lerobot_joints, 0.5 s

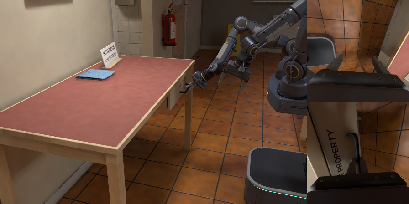R joints -6 68 2 88 -142 32 44, 668 -90 698, 76 0 -65, -65 -1 -76, 12. L joints -35 -1 -66 120 4 39 -129, 366 356 890, 34 -18 -92, 94 0 34, 90. Torso joints 422. Base. Camera 261 1709 1364, 32 -87 -38, -94 -34 -2
{"right_j1.pos": -6.4, "right_j2.pos": 68.3, "right_j3.pos": 1.8, "right_j4.pos": 87.6, "right_j5.pos": -141.6, "right_j6.pos": 32.3, "right_j7.pos": 43.6, "right_grip.pos": 11, "left_j1.pos": -34.7, "left_j2.pos": -0.5, "left_j3.pos": -65.7, "left_j4.pos": 120.2, "left_j5.pos": 3.7, "left_j6.pos": 38.6, "left_j7.pos": -128.9, "left_grip.pos": 82, "t1.pos": 422.4, "forward.pos": 0.0, "left.pos": 0.0, "turn_left.pos": 0.0}

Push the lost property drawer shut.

{"right_j1.pos": -6.2, "right_j2.pos": 65.0, "right_j3.pos": 3.2, "right_j4.pos": 93.1, "right_j5.pos": -143.0, "right_j6.pos": 34.9, "right_j7.pos": 45.3, "right_grip.pos": 32, "left_j1.pos": -34.7, "left_j2.pos": -0.8, "left_j3.pos": -65.7, "left_j4.pos": 120.2, "left_j5.pos": 3.3, "left_j6.pos": 38.6, "left_j7.pos": -128.7, "left_grip.pos": 82, "t1.pos": 422.5, "forward.pos": 0.3, "left.pos": 0.0, "turn_left.pos": 0.0}
